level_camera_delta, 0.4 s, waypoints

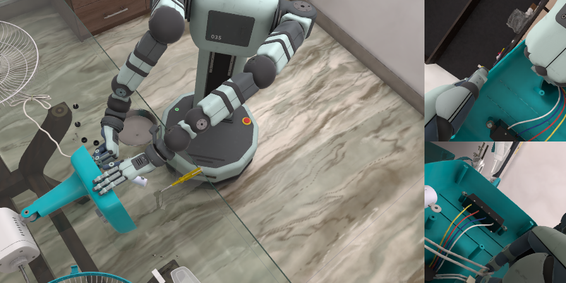R -237 984 479, -71 30 -64, 64 -13 -76, 0, tips 13 32 104, 14 46 106, 5 38 52, -8 37 46. L -146 969 425, -36 90 -26, 77 44 47, 26, tips 47 -87 62, 23 -122 80, 4 -129 86, -15 -122 82. Camera 1133, 9 86 51, 99 -11 0

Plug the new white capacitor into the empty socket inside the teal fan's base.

R500500499500500500500t504522490i504478489m500500500r500500500 L501512501501500499499t500500501i500500500m499502500r500500500
